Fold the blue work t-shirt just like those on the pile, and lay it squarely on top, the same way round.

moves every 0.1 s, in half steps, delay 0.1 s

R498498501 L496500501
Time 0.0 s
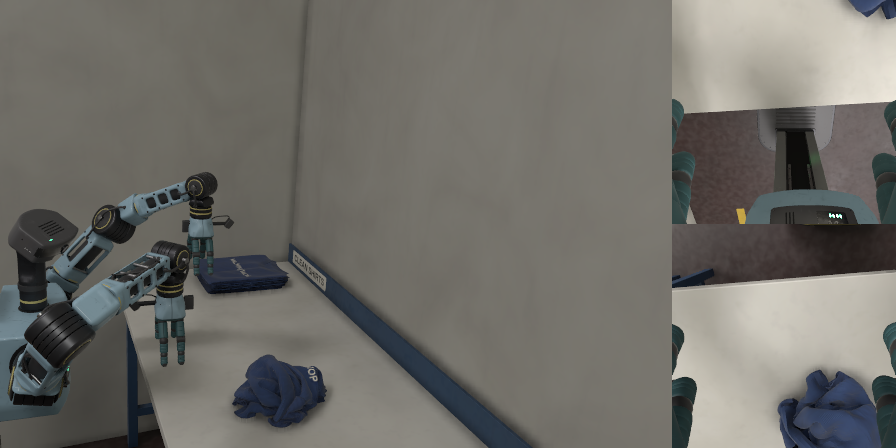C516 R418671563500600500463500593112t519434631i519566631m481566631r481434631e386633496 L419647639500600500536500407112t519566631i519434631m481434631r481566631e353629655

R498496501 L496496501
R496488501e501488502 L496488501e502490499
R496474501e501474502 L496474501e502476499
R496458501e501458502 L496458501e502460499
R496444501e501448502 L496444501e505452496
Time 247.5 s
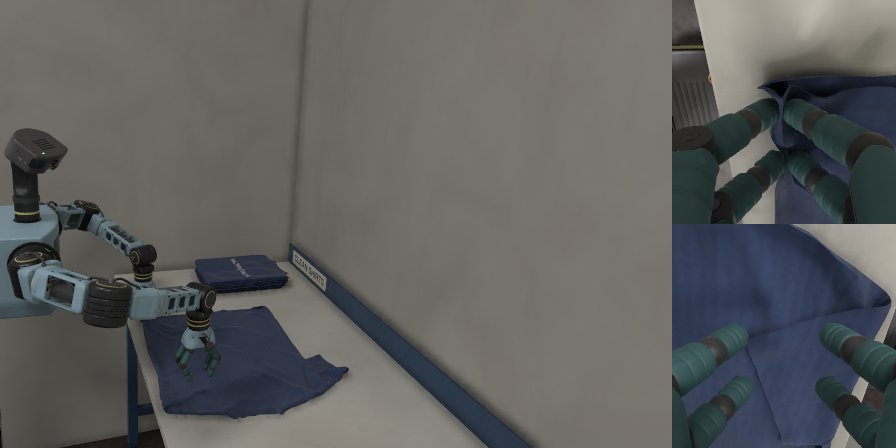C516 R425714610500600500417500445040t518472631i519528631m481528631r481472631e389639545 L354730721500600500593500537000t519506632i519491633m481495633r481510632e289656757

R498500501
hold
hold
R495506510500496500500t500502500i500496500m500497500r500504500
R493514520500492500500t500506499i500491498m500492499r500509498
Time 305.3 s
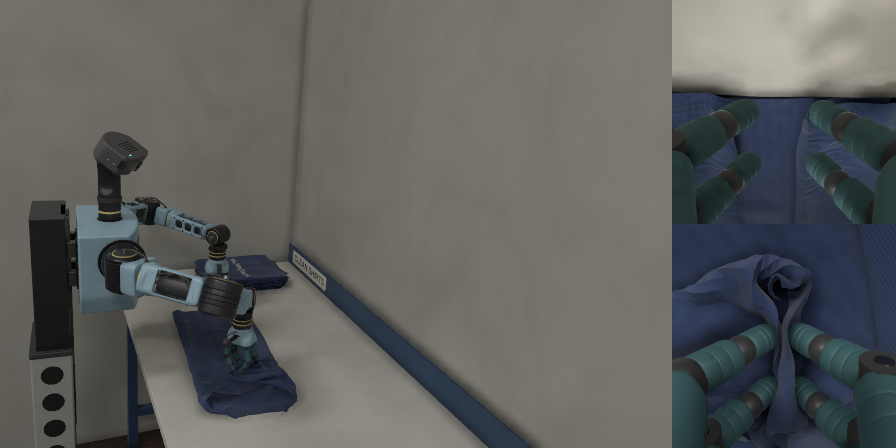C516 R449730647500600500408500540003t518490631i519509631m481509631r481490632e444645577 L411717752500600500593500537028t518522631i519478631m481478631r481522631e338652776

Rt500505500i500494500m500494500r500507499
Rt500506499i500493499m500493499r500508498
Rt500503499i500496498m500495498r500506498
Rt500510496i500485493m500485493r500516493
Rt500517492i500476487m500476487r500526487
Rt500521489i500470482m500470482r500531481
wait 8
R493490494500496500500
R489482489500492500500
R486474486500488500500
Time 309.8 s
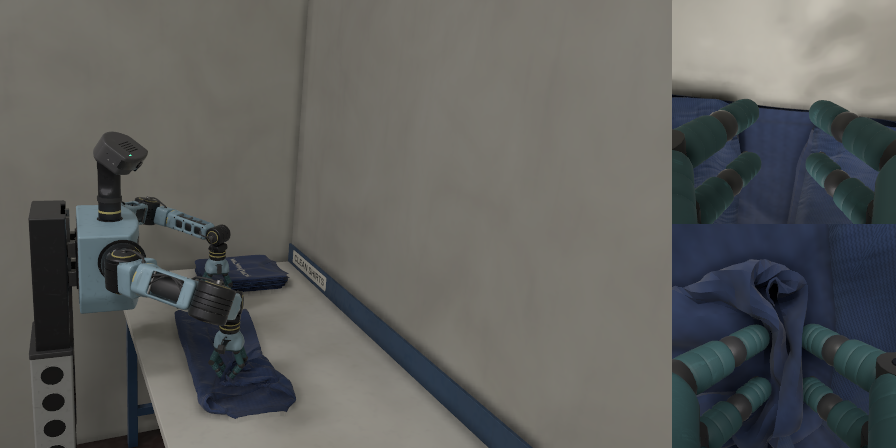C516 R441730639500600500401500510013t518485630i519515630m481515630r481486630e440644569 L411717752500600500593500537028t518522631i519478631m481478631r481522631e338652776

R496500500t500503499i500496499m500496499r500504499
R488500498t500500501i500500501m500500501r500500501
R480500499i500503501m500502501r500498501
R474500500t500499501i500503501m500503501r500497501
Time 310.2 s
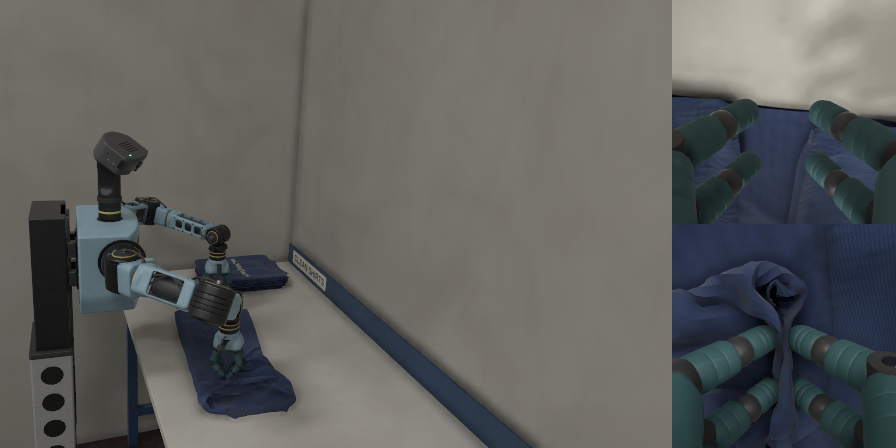C516 R441730639500600500400500510005t518488630i519510629m481510629r481491629e440645569 L411717752500600500593500537028t518522631i519478631m481478631r481522631e338652776

R472498500i500502501m500502501r500498501e503494503
R470498501i500502501m500502501r500498501
R470498501m500502501
R470500499t500499501r500498501
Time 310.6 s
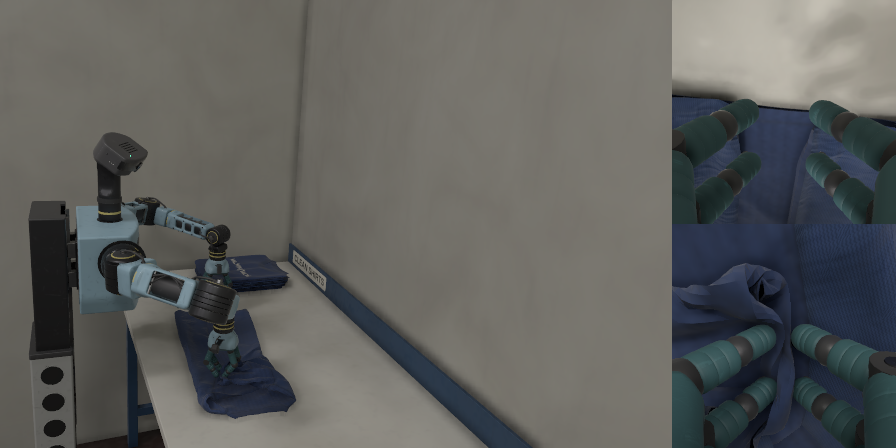C516 R436730639500600500400500510008t518488630i519512630m481512630r481488630e441644569 L411717752500600500593500537028t518522631i519478631m481478631r481522631e338653776

R471500498i500501501
R470500499m500501501
R470500499
R470500501
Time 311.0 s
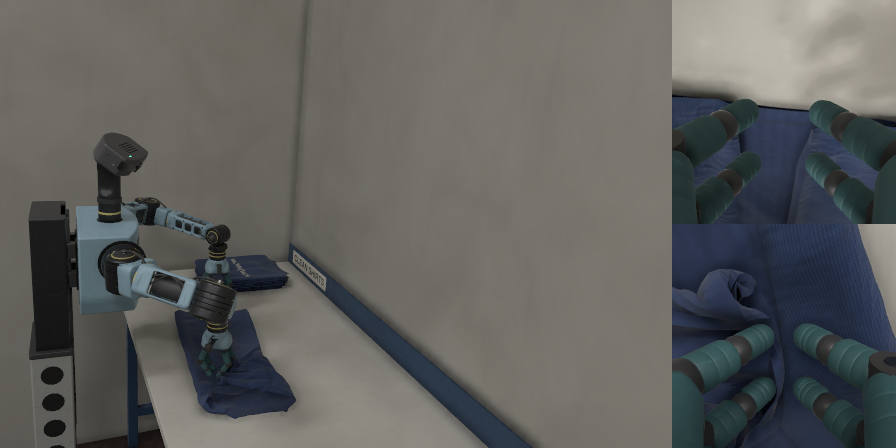C516 R432730639500600500401500510011t518487631i519514631m481514630r481487631e441645570 L411717752500600500593500537028t518522631i519478631m481478631r481522631e338653776

R470500501
R470500501t500501500
R471498498r500501500
R479488495t500495500i500504500m500504500r500495500
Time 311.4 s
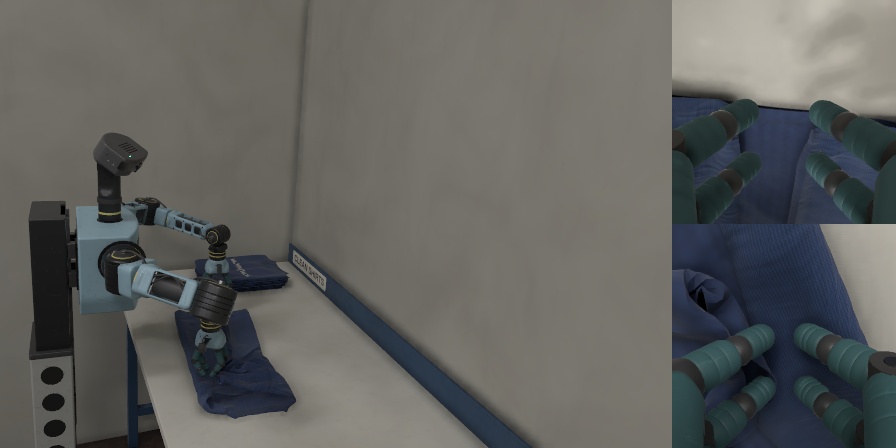C516 R427730640500600500401500510010t518487631i519514631m481514631r481487631e441645571 L411717752500600500593500537028t518522631i519478631m481478631r481522631e338653776

R486476493
R492468490i500504500
R497464486500498500500
R508460476500488500500
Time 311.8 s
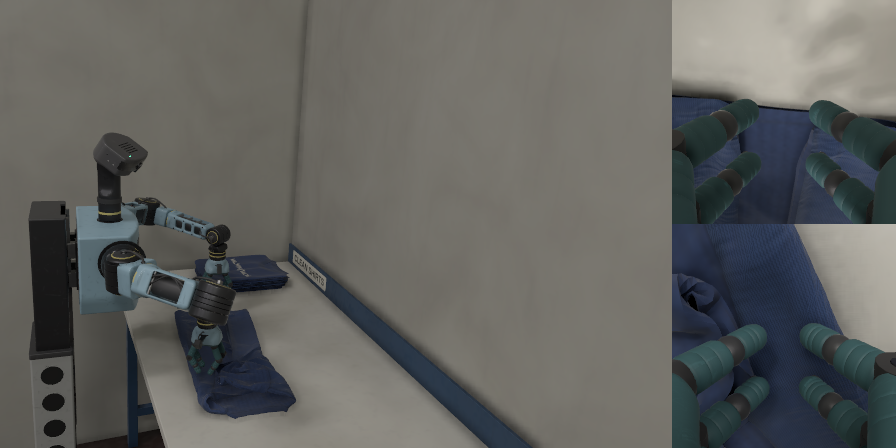C516 R425726639500600500400500510019t518482631i519517631m481518631r481482631e441645569 L411717752500600500593500537028t518522631i519478631m481478631r481522631e338653776

R520454464500478500500
R529452454500470500500
R532450451500466500500
R534450450500466500500
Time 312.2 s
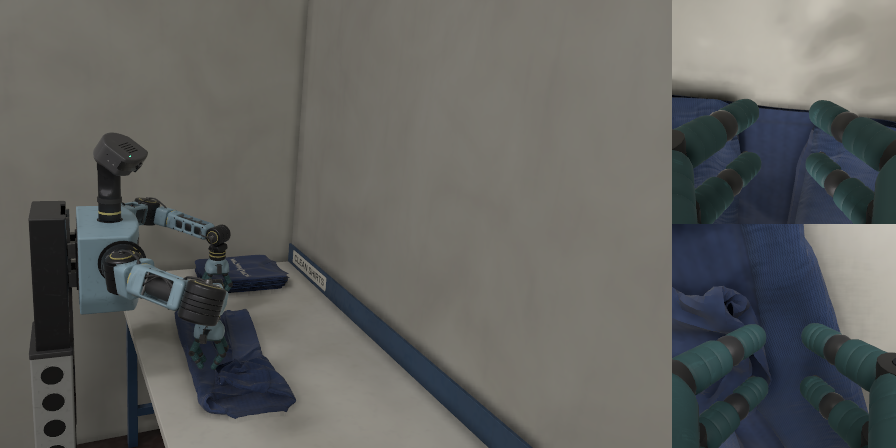C516 R428719633500600500400500498020t518482631i519518631m481518631r481482631e436642562 L411717752500600500593500537028t518522631i519478631m481478631r481522631e338653776

R534450450500466500500
R534450450498466501500
R531454453498468501500
R522466468500476500500
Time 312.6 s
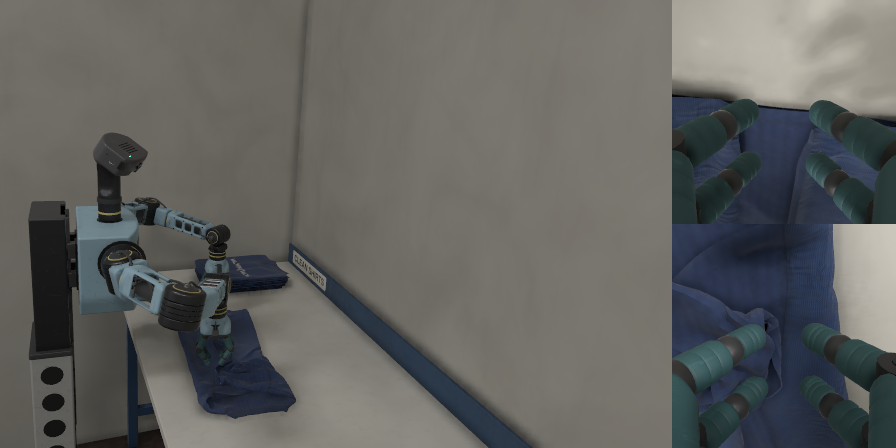C516 R434711625500600501402500479020t518482631i519518631m481518631r481482631e428641551 L411717752500600500593500537028t518522631i519478631m481478631r481522631e338653776

hold
hold
hold
hold
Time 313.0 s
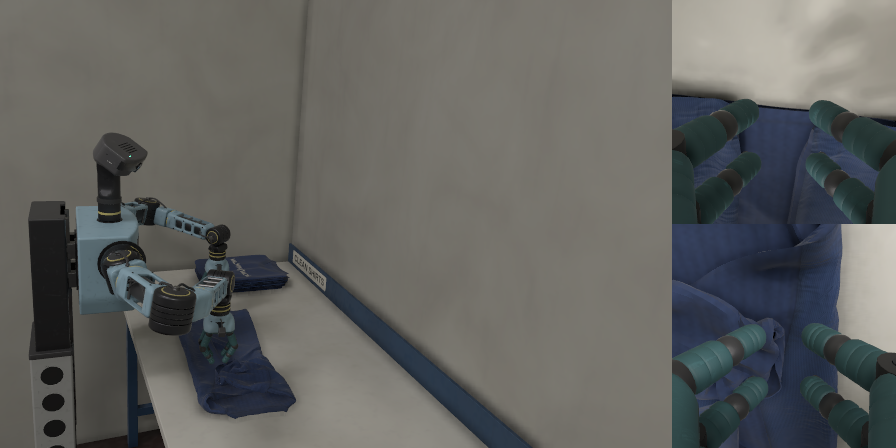C516 R436708622500600501404500471020t518482631i519518631m481518631r481482631e423641547 L411717752500600500593500537028t518522631i519478631m481478631r481522631e339653776

L502498495t500501500i500499500m500499500r500501500
L523500465t500505500i500495500m500495500r500505500e535502495
L546502430500502500500e570506487
L565506403500504500500e598516476
L573506390
